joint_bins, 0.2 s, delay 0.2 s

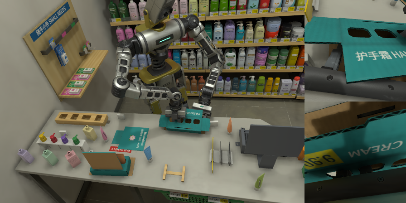R joints 84 34 -112 104 64 -73 -60, 436 -162 16, 19 -16 -97, 67 74 1, 14. L joints 33 21 -61 87 -133 25 -10, 495 -65 17, 49 -75 -45, -84 -54 -1, 46. Torso joints 466. Base. Camera 1183 -550 1027, -69 25 -68, 47 87 -15

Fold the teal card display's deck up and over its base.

129 136 135 123 148 135 108 23 128 128 128 128 127 128 128 107 128 128 128 128
